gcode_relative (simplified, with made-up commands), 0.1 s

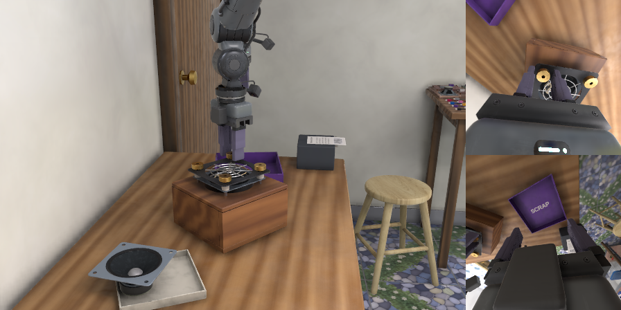R 548 -58 244, 0 0 -100, 0 -100 0, 94. L 499 208 154, 0 0 -100, -81 59 0, 35. Base. Camera 219 1211 508, 25 -91 -33, -97 -26 -2

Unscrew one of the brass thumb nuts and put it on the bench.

T2 G91 G1 X0.4 Y-0.4 Z0.2 A0.0 B0.0 C-6.5 S0.3
